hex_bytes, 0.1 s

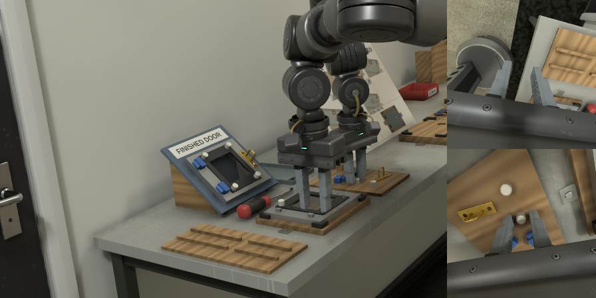R 251 543 1597, 0 100 0, -80 0 -59, 26. L 112 441 1178, 0 100 0, -79 0 62, 31. Base. Camera 560, -3 27 96, 99 11 0

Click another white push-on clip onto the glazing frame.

800800800800800800FFF800800800800800800B87800800800
